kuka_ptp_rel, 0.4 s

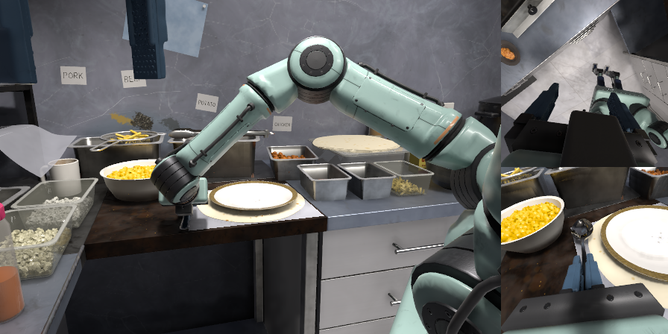R joints -21 54 2 85 -93 77 -50, 551 -134 931, 51 -71 -48, -81 -59 0, 11. L joints -34 -15 -20 89 -27 104 7, 242 300 1222, 0 0 -100, 0 -100 0, 94. Torso joints 330. Camera 8 468 1214, 51 -82 -25, -85 -53 -2

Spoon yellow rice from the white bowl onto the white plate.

R: PTP_REL {A1 2.06, A2 -13.32, A3 3.79, A4 6.32, A5 5.14, A6 -6.00, A7 -11.86}
R: GRIP(0.2)
